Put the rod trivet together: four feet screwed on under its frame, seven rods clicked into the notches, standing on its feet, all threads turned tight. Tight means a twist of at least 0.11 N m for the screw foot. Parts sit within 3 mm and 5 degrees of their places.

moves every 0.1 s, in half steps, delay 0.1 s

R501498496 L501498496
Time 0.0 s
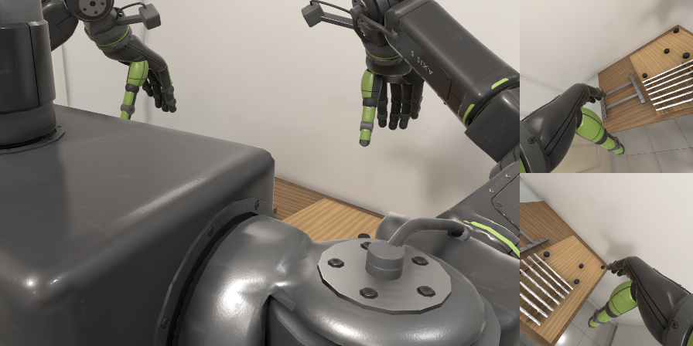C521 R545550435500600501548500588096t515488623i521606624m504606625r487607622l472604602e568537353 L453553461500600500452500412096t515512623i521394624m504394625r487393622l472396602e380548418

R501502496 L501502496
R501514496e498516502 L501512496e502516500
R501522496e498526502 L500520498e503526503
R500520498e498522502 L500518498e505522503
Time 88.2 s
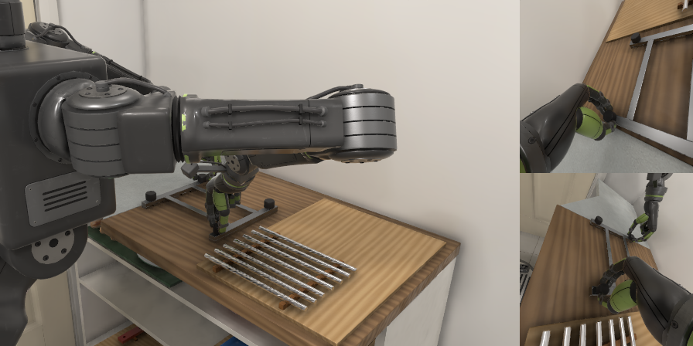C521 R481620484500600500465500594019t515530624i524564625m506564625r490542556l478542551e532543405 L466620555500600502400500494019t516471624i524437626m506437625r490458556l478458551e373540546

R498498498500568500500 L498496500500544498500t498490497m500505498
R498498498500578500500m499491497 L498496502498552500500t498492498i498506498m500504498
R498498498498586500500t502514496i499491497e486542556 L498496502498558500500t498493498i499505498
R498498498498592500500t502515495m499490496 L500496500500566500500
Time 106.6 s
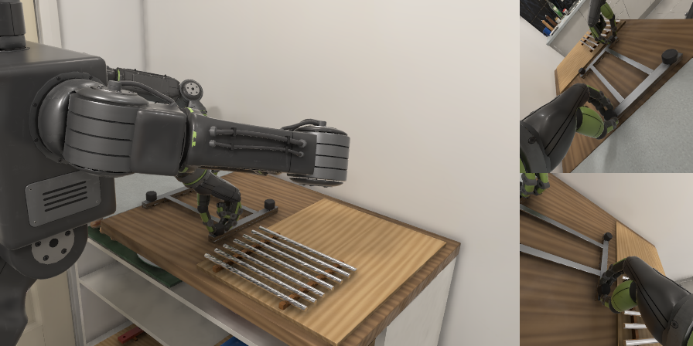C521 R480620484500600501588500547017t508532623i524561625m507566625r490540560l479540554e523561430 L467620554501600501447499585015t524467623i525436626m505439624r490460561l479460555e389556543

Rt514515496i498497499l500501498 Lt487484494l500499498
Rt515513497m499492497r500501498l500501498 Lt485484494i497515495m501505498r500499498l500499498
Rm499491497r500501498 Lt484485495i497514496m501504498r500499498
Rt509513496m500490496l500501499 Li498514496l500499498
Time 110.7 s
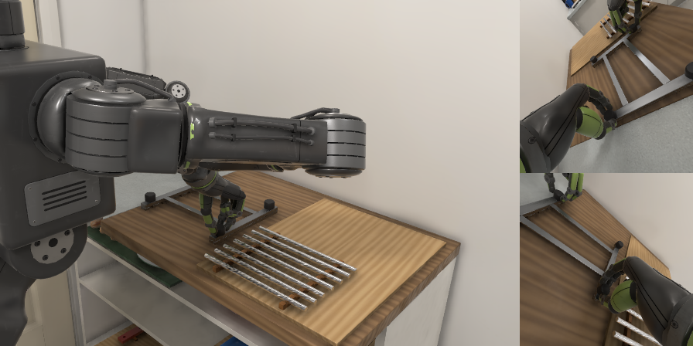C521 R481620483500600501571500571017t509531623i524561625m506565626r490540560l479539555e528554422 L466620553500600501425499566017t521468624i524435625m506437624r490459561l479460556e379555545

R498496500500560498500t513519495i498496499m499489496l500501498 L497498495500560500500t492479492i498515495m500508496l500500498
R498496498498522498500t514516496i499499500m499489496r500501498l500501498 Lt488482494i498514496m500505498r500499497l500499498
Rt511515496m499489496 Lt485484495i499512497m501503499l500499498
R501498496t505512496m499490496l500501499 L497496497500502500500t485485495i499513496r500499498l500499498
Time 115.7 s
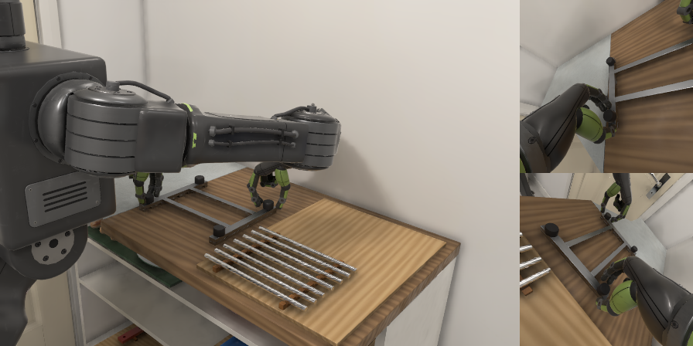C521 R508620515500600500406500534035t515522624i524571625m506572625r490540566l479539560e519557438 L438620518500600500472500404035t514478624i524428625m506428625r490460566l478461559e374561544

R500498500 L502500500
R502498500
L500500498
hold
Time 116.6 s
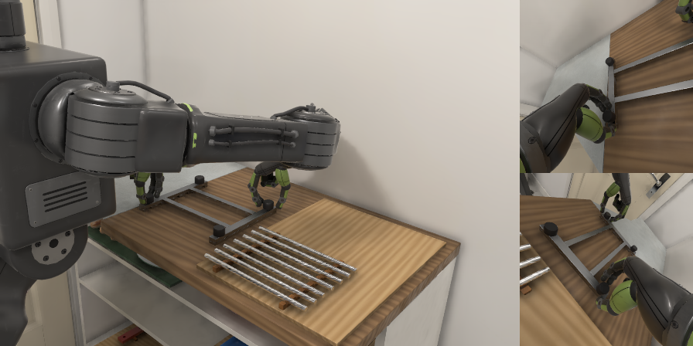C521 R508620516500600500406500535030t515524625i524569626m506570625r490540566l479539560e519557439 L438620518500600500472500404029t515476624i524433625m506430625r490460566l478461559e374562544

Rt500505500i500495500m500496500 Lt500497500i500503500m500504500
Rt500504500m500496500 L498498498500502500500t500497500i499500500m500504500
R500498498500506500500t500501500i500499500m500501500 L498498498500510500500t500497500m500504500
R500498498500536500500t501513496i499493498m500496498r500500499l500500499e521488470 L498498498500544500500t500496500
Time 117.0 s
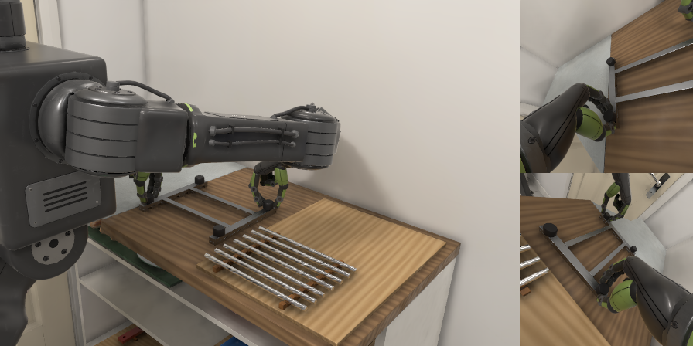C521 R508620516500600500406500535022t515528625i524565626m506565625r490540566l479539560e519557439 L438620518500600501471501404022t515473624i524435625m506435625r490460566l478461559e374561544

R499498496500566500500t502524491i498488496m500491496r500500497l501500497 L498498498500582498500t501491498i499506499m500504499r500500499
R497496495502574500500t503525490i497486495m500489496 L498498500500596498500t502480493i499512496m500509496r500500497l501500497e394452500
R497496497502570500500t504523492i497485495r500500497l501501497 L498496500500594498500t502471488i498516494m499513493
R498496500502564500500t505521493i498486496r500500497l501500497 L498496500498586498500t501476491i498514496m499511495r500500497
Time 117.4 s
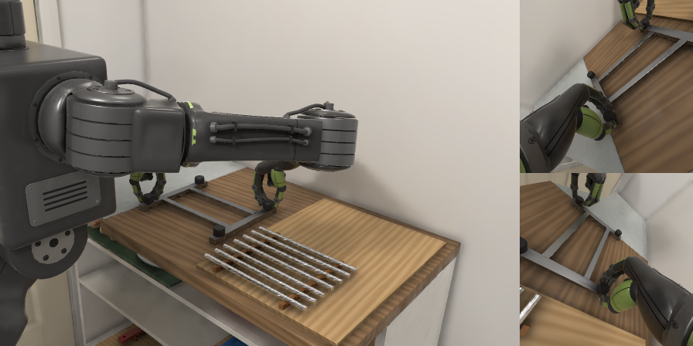C521 R508620515500600499431501572017t513531623i524564625m506564624r490540563l479539557e525553429 L438620519499600502424501435018t516470624i524437625m506437625r490460564l479461557e359555545

R498496500500558500500t506520493i498487496m499492497l500500498e510454480 L500496500498580498500r500500497l500500498
R498496498500552500500t505516495i498490497m499494498r500500497l500500498 L500496500500572498500t501479492m500510496l500500498
R498496498502546500500t505511497i498493498m500497499l500500498 L498496500500564498500t501481494i499512496m500509497r500500497l500499498
R498496498502540500500t504510498m500498500r500501497l500501498 L498496500498556500500t500484495i499510497m500508497r500500497l501499498
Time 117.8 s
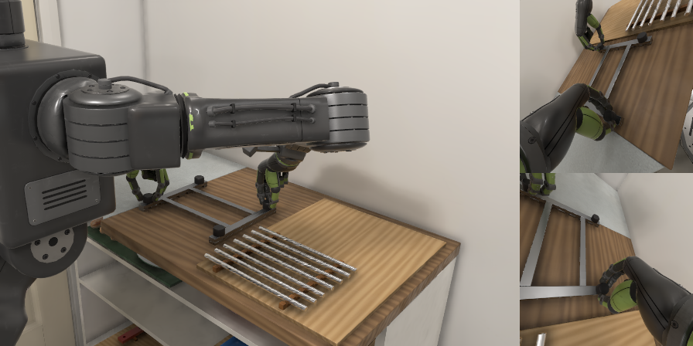C521 R508620515500600499466501594018t514531624i524564626m506563624r490540560l479539554e528544424 L437620519500600502401500487018t516469624i523436626m505437624r490460561l479461555e346547543

R498496498500538500500t503509498l500501498 L500496500498550500500t500486496i499509497m500507497l500499498
R498498498500536500500t503508498 L500496500500544500500t500488497m500506498r500499498l500499498e512480503
R498498498500536500500i498493498m500498499r499501499l500501499e497496503 L500496502502540498500t500489497i499508498m501505498e505496503
R498498498500542502500t503508498m500499499 L498496500500536498500i499507498r499499499l500499499
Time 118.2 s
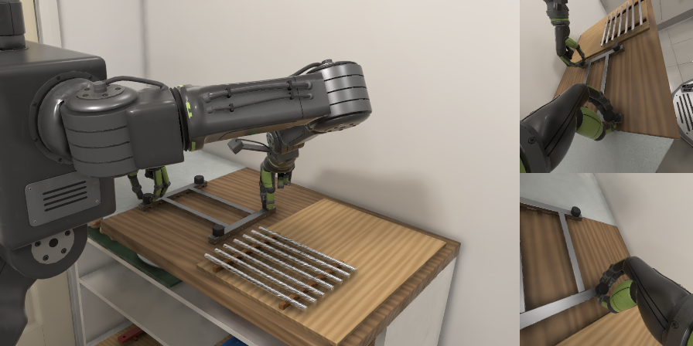C521 R508620515501600500490500599019t515530624i524564626m506563625r490541557l479540552e527536426 L437620519500600501402500519018t515470624i524437625m505437625r491460558l479459552e347541543

R498498498500548502500t503507498r500501499l500501499 L500496500500536500500t499489497r499499499l500499499
R500498498500556500500t502508498i499493498r500502499 L500498500500538500500t499490497m500505498
R500496498500568498500t502509498i499492498m500498500 L500496498500542500500m499504498r500499499
R498496500500580498500t502512497i499491497m500497499e484516537 L498496498500550500500i499506498r500499499
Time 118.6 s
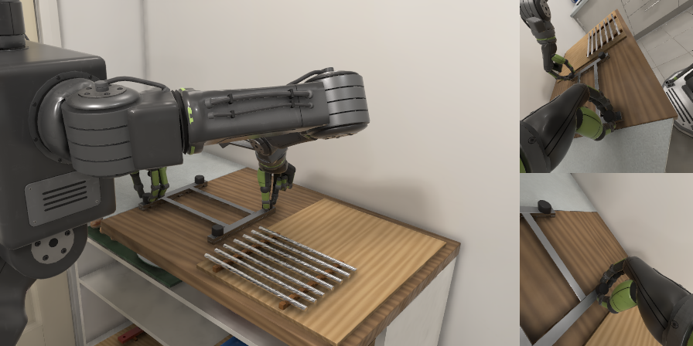C521 R508620515500600499531501595019t515530624i524565626m506563624r490543556l478541551e527539426 L437620520500600501412500548019t515471624i524437625m507437625r490458557l478458551e349540543

R500498500500592500500 L500498498500558500500t500490497
R500498500502602500500t503513496e465516568 L500498498500572500500t501489497i498507498m500505498
R500496500500606500500t503515496i498491497m500497499 L500496498500584500500t501487497i498508498m500506498
R500496500500608500500m500496499 L500496498500596500500t502485496m500507498r500499500e576514510
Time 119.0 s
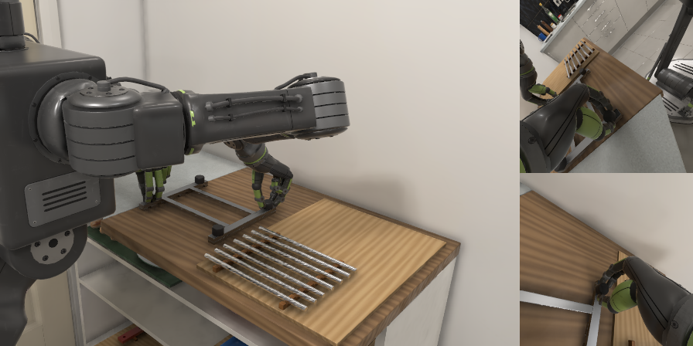C521 R508620515500600500585500553019t515530624i524564625m506563624r490543556l478542551e522543436 L438620520500600501444499583019t514470624i524437625m506437625r490457556l478458551e355544545

R500498500500610500500i498490497 L500498498500604500500i499509497
R500498498498610500500e434522572 L500498498500606500500t501487496e598506502
R499498496498602500500 L500498498500598500500t501488497i499508498m500506498
R499496496498564500500t504514496i499492498m500498499 L500496498500562500500t501489497i499507498m500505498
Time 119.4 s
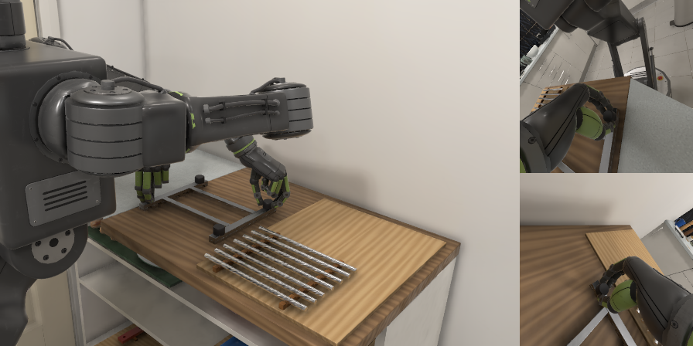C521 R508620516500600500597500475018t515529624i524564625m506562624r490543556l478542551e510549451 L438620520501600500517499599018t515470624i524437625m506437625r490457556l478458551e373547546

L498496498500524500500t501490497
R499496496500504500500t503511497i499493498m500499499 L498496498502504500500i499506498m500504498
Rt502508498i499493498m500500499 Lt500491497
hold
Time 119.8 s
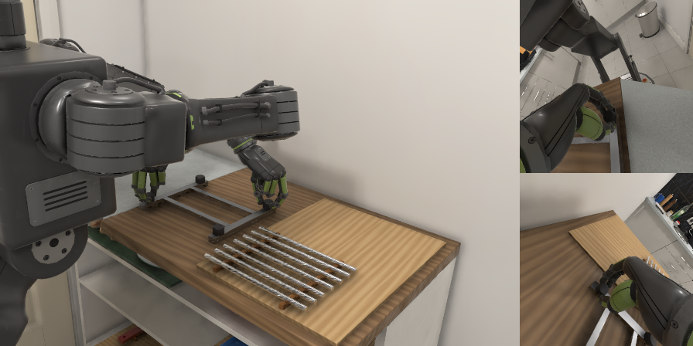C521 R507620516500600500590500457019t515530624i524564626m506563624r490543556l478542551e505551456 L438620520501600501535499594019t515471624i524437625m506437625r490457556l478458551e380548546

Rm500499500 Lt501488497i499506498
Rt503510498i498493498m500498500 Lt501485496i498508498m500505498
Rm500497499 L499496496t501484495i498509497m500506497
R503496497 L499494496t501484495m500507497
Rm500498499 Lt501484496m500507498
hold
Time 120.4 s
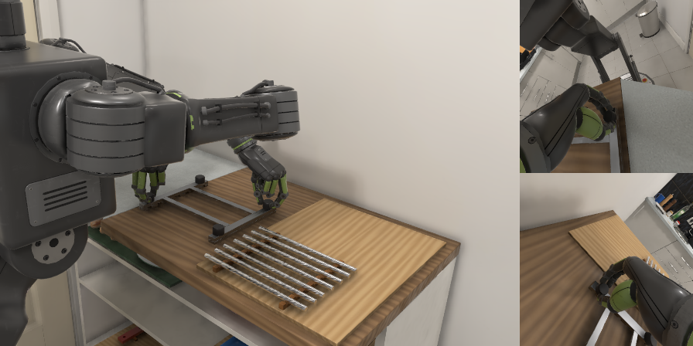C521 R508620516500600500590500457019t515529625i524564626m506563624r490543556l478542551e505551456 L438620520501600501535499594018t515471624i523437625m506437625r490457556l478458551e380548546

R501496496
Lt502486496i499508498m500506498
R500496498t501506499i499496499m500499500 Lt501493498i499504499m500503499
Rt499500500i500499500m500499500 Lt500500499i500501500m500500499
R498496498500498500500t500498500i500502500m500502500 Lt500502500i500498500m500498500
Rt501496500i500504500m500505500 L498496498500498500500t500503500i500496500m500496500
R500496498500476500500t501494500i500507500m500508500r500499502l500499501e512486490 L498496498500476500500t500505500i500492499m500492500r500501502l500501501e484494501
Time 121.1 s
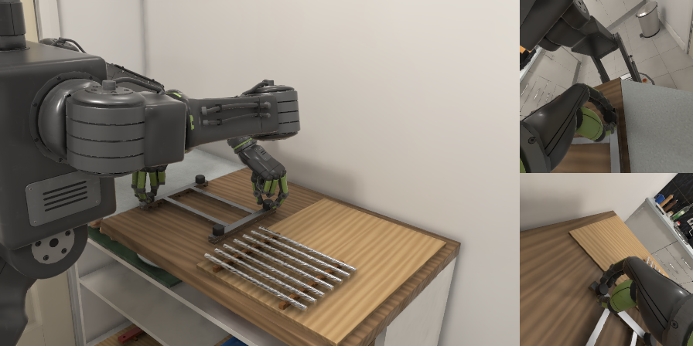C521 R508620516500600500591500458023t514527625i524566626m506564624r490543556l478542551e506551456 L438620520501600501535499594023t514474624i524436626m506436625r490457556l478458551e380547546

R500496498500436500500m500505501r500500504l501497503 L500496498500436500500t500505500i500494500r500500504l501502505
R499494496502406500500t500498500i500503500r500499504l501498505 L498494498500410500500t501502500m500496500r500501504l500501503
R499496496502398500500i500500499r500497504e558466441 L497494497500402500500l501502503e415496498
R499496496500398500500r500498504l500500502 L499494496500400500500r500503504l501502503
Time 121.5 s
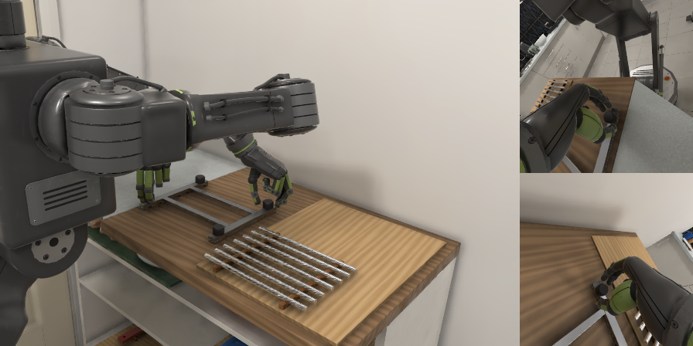C521 R508619516500600500600500508034t515522625i524572626m506570625r490542560l479539555e512547450 L438619520500600501486499599034t515478624i524429626m506429625r490458560l478460555e369547546

R501496496500398500500m500501500r500499505l500501503 L501496496500402500500r500502504e420480491
R501496496500398502500 L500496498500410500500r500501505l500500502
R501496496500398502500l500500502e540486429 L500496498500420498500r500500502l500500502
R503498497502402500500r500500501l500500501e529484441 L499498496500432498500r500500502
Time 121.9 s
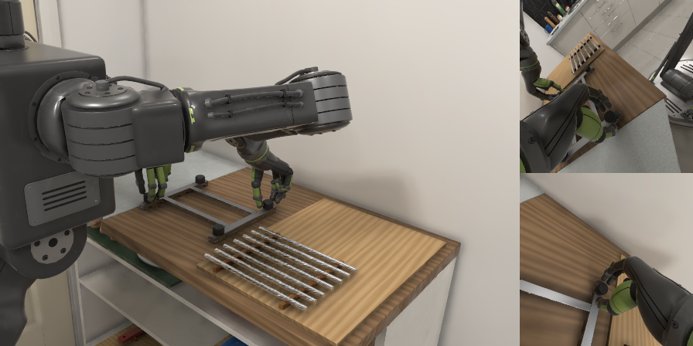C521 R508619515500600499566501575034t515523625i524571625m506571625r490540565l478540558e523541435 L437619520500600501426499567033t515477624i524429626m506429625r490460565l479461558e353543545

R502498498502412500500 L499496496500442500500m501500500l500500501
R500500498500424502500l501500501 L499498496500450500500e481506494
R502496500502436502500 L500496498500454500500
R502498500502448502500 L497500497500454500500
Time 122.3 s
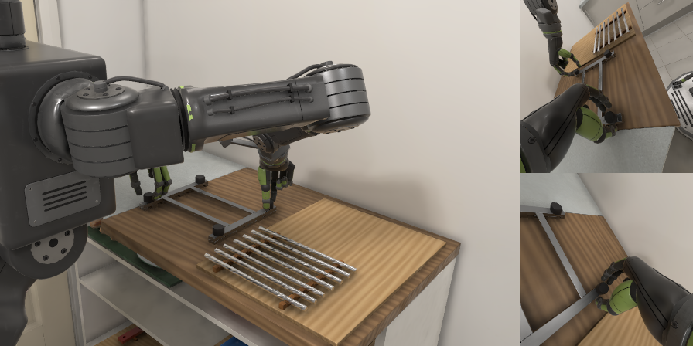C521 R508619515501600499515501599034t515523625i524571625m506571625r490540566l478540559e527537426 L437619520501600502406500535033t515477624i524429626m506429625r490460566l479461559e347540543

R502498500502456500500 L498498498500452500500
R500496500502458500500 L501500496500448500500
R500498498500458500500 L501500496500440500500
R501500496500454500500 L500498498500432500500
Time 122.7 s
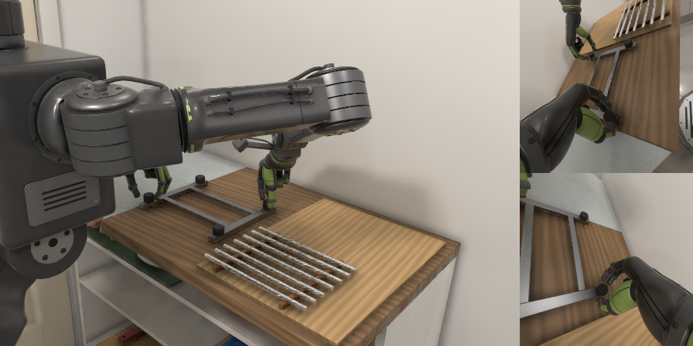C521 R508619516500600500476500597034t515523625i524571625m506571625r490540566l479539559e527538425 L437619520500600501400500494033t515477624i524429626m507429625r490460566l479461559e344545542

R501500496500448500500 L502498498500422500500
R500502498500438500500 L502500498502412500500e565540514
R500502500500428500500 L503500497502406500500
R500502500500418500500e470536555 L503502497500402500500e608540511
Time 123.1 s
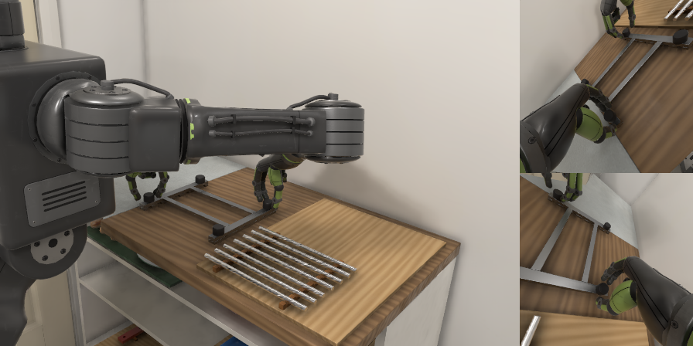C521 R508619516500600499439501579034t515523625i524571625m506571625r490540566l479539559e527549425 L437619519500600501421501438033t515477624i524429626m507429625r490460566l479461559e351553543

R500500498500410500500 L500502498500400502500e618532505
R496498499502428500500 L500500498502422502500
R497498497502464500500 L499500496502462502500
hold
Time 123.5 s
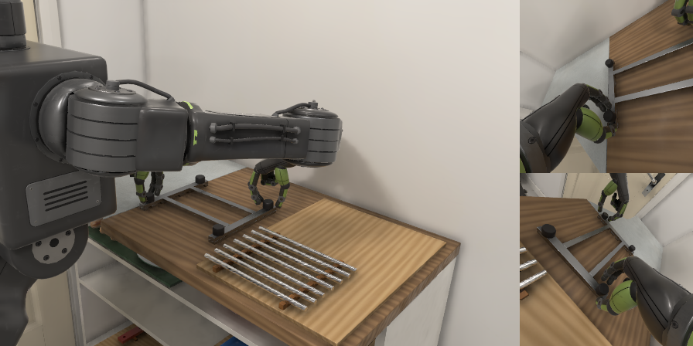C521 R508619516499600500407499536034t515523625i524571625m506571625r490540566l479539559e520555438 L438619519501600501471501404033t515477624i524429626m507429625r490460566l479461559e371561544

R499498496498498498500
hold
hold
hold
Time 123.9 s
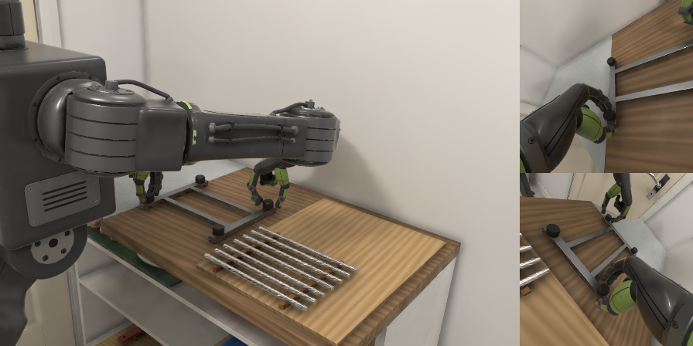C521 R508619516500600500406500534034t515523625i524571625m506571625r490540566l479539559e519556439 L438619519500600501473501404033t515477624i524429626m507429625r490460566l479461559e373562544

hold
R498500500 L500500500
hold
hold
hold
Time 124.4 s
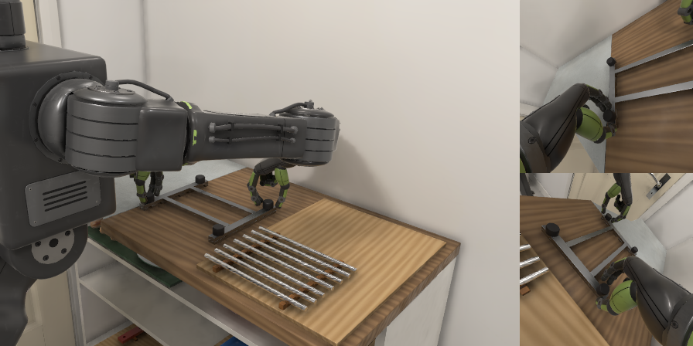C521 R508620516500600500406500534034t515523625i524571625m506571625r490540566l479539559e519556440 L438620519500600501472501404033t515477624i524429626m507429625r490460566l479461559e373562544

Rt500507500i500496501m500495500 L498498500t500496500i500506500m500505500
R498498500
Rt500506500i500495500m500495500 L498498500t500496500i500506500m500505500
R498498498500502500500t500502499i500498499m500499499 Lt500496500i500504500m500505500
Rt500508498i499496499m500497499r500500499l500500499 Li500501500
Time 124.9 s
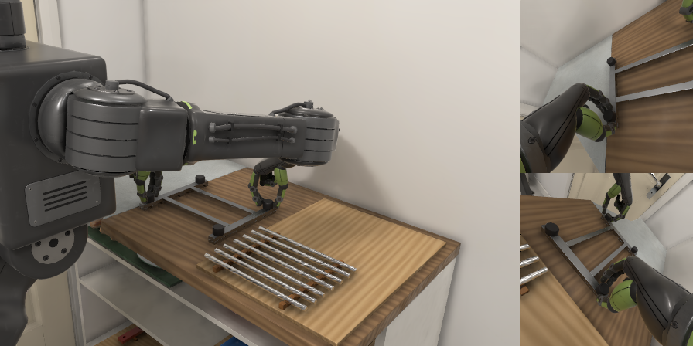C521 R508620516500600500406500534024t515528625i524567626m506566625r490540566l479539559e519556440 L438620519500600501472501404025t515474624i524434626m507434625r490460566l479461559e373562544

R498496498500508500500t501517495i499492498m500494498r500500497l500500497 L498498498500508500500t500496500m500501499
R498496498500536500500t503526490i498488496m500489495 L498498498500544500500t500492498i499507498m499504498r500500499
R498496498502566500500t503529488i498486495m500488494r500500497l500500497 L498498498500582500500t501484495i498512497m499509497r500500497l501499498e415458504
R497496497502576500500t504527490i498487496m500488496r500500497 L498498500500596498500t501482494i498512496m499510496
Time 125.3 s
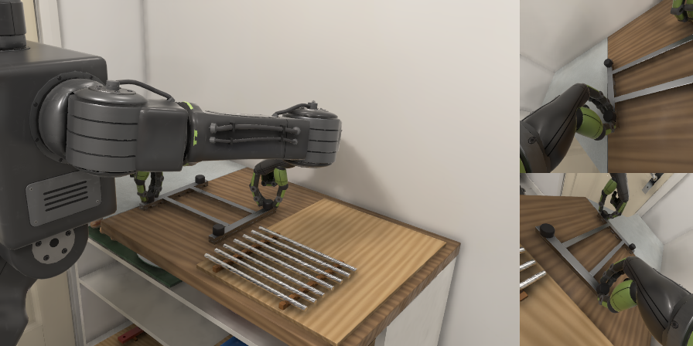C521 R508620516500600499411500545018t514531624i524564625m506564624r490540564l479540557e521555436 L438620520500600501459501409021t516471624i524436626m506435625r490460566l479461559e369560545

R497496497502572500500t504525491m499489496r500500497l501501498e527468452 L498498500500594498500t501480493i498513496m500510496r500500497l501499497
R498496500500564500500t505524491r500500497l501501498 L498496500500586498500t501482495i499511497m500508497r500500497
R500496500500558500500t504521492i499489497m499491496r500500497l500501498 L498496500498578498500t501483495r500500497l500500498
R500496498502552500500t504518494i499491497m500492497l500500498e503452495 L498498500498570498500t500485495i499510497m500507498r500500497l500500498e465464492
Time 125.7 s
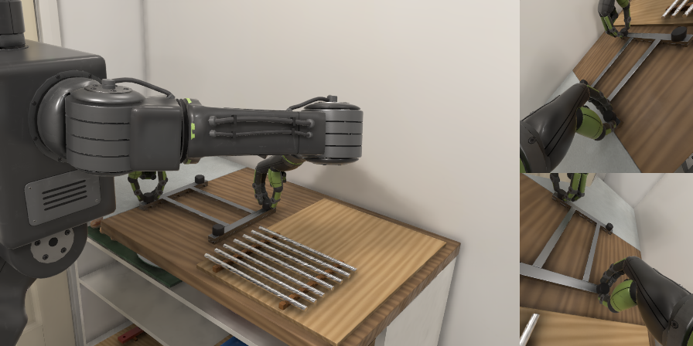C521 R508620516500600500441500581018t514532624i523564625m506564625r490540561l479540555e527549426 L438620520500600502415500448018t516470624i524437626m506437625r490460563l479460556e350551543

R500496498502546500500t503516495m501494498r500501498l500500498 L500498500500564500500t500487496i498509497m500506498r500500497l500500498
R500498498500540500500t503514496i498492498l500501498 L500496500500556500500t500490497i498508498m500505498l500499498
R498498498500536500500t502513496m500494498r500501499 L500498500498550498500t499491498i498507498r500499497l500499498
R498498498500534500500t502513496r499501499e494478509 L500498502500544498500t499492498m500504499l500499498e507476504
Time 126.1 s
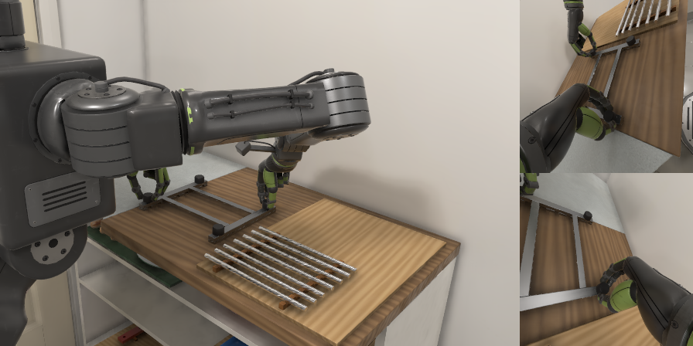C521 R508620516500600500478500597018t515531624i524565625m506564625r490541558l479541552e527538426 L437620520500600501400500501019t516470624i524437626m506437625r490460559l479460553e345543543

R498498498500534500500i499492498m500495498 L500496502500540500500t499493498i499506498e514486503
R500498498500538500500t502512496m500495498r500501499 L500498500500538500500m500503499r499499499l500499499
R500498498498542500500r500501499 L500498500500536500500r499498499e505508503
R498498498500552500500 L500498500502538500500
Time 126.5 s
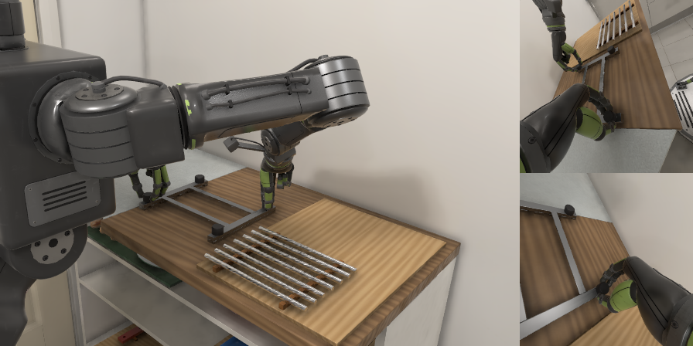C521 R508620516500600500503500600019t515531624i524565625m506564625r490542557l478542551e526535427 L437620521501600501405500531019t515471624i524437626m506437625r490459557l478459551e347540543

R500498498500566500500t502515496m500494498r500501499 L500498500500544500500t500490497i499507498m500504498
R500498498500582500500t502517495i498491497m500493497 L500498500500552500500t500489497m500505498
R500496500500594500500e475520552 L500498498500560500500t500488497i499508498
R500496500500602498500 L500498498500572500500t500488497m500506498
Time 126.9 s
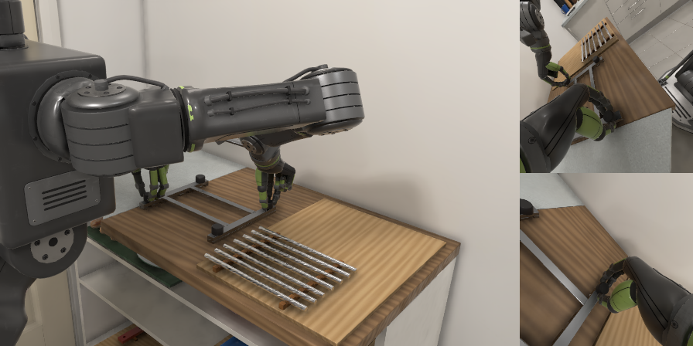C521 R508620516500600499542501591019t515531624i524565625m506564625r490543556l478542551e525540430 L437620521500600501417500556019t515471624i524437626m506437625r490458556l478458551e350543544

R500496500500608498500e454518574 L500498500500584500500e561518511
R500496498500612500500 L500498500500596500500
R500498498500610500500e439528573 L500498498500602500500t501490497e594510508
R500498498498610500500e434526572 L500498498500606500500t501490498i498507498m500505499
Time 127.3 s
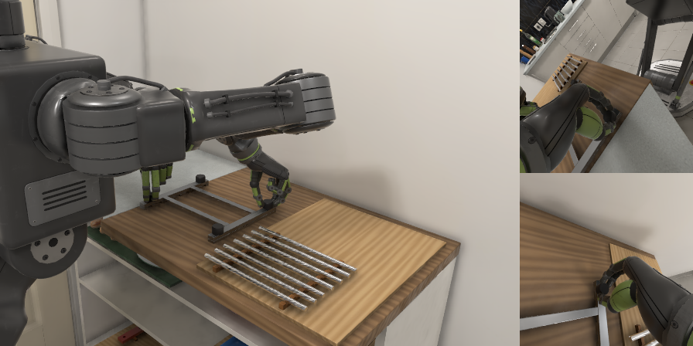C521 R508620516500600500597500526019t515530624i524564625m507564624r490543556l478542551e516544445 L438620521501600501469499595019t515471624i524437626m506437625r490457556l478458551e362547546

R500496498498604500500 L500498498500600500500t501491498i498506498
R501496496500566500500e457512540 L500498498500562500500m500504499
R499496496500524500500t504516495i499492498m499494498 L500498498502522500500t500492498m500503498
R499496496 Lt500493499i499505499m500502499
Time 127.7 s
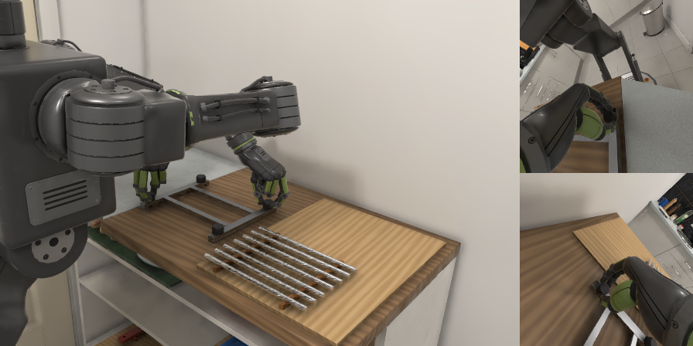C521 R508620516500600500591500459018t515531624i524564625m507564624r490543556l478542551e505549456 L438620521501600500534500594019t515471624i524437626m506437626r490457556l478458551e379548546

hold
Lt500492498
Lt500493498r500500501
R500496498t502515496 Lt499494498l501501501
L499498496t499495499i499504499r500500502l501501502
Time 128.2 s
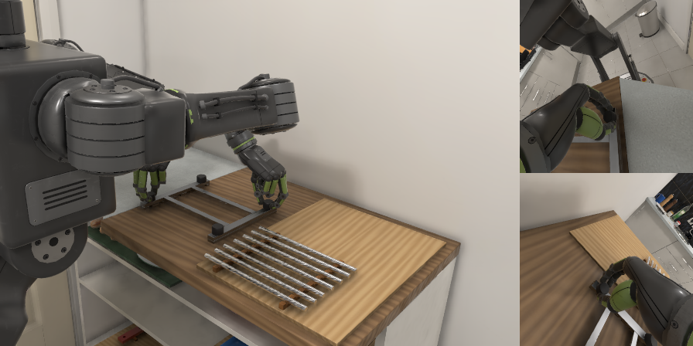C521 R507620516500600500591500458018t516531624i524565625m506564625r490543556l478542551e505548457 L438620521501600501535499594020t515471624i524437626m506437625r490458556l478458551e380548546

hold
Rt502514496m500495498 Lt500493498i500505498
Rt502513496 Li500504498
Rt502512496i498492498
